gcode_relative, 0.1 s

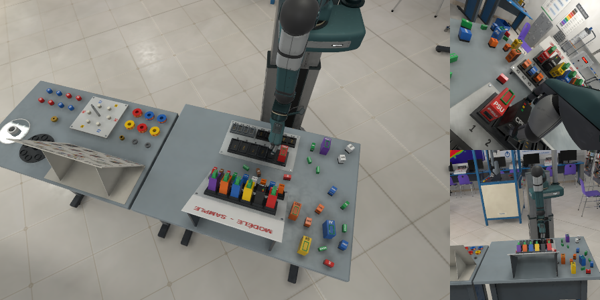R 426 -91 83, -1 -7 -100, 98 -18 0, 32, tips 15 13 124, 16 76 125, 6 45 63. Base. Camera 1026 -186 1044, -51 -10 -86, -11 99 -5

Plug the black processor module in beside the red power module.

G91 G1 X0.4 Y1.0 Z-0.4 A0.6 B-0.2 C-0.4 S17.4
